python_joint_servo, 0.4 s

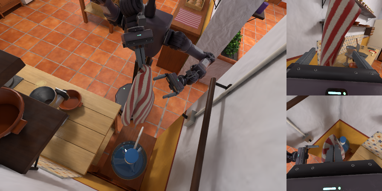R joints 142 2 -90 58 -71 29 120, 539 134 766, 50 50 -71, 71 -70 0, 3. L joints 139 121 -127 135 -25 20 79, 465 243 560, 71 -71 1, -71 -71 0, 110. Torso joints 915. Camera 923 222 1211, -49 -6 -87, -37 92 15
right.servo_j([2.471, 0.043, -1.572, 1.019, -1.247, 0.506, 2.088])
right.gripper.move(0.003)
left.servo_j([2.434, 2.106, -2.209, 2.356, -0.445, 0.357, 1.379])
left.gripper.move(0.110)
torso.move(0.915)

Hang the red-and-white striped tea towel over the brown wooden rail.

right.servo_j([2.469, 0.044, -1.574, 1.018, -1.245, 0.507, 2.085])
left.servo_j([2.415, 1.942, -2.307, 2.317, -0.276, 0.280, 1.409])
